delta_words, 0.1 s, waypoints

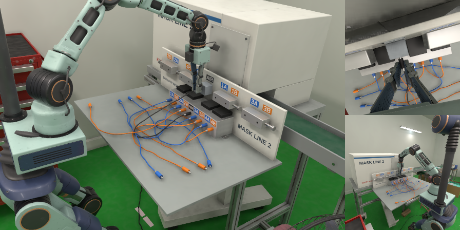R 129 540 1251, 7 100 5, 55 0 -84, 12. Base. Camera 696, 2 48 88, 100 -5 0

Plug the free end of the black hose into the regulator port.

R right 19 up 3 away 13 tipaway 1 tipright 2 close 12 B500500500
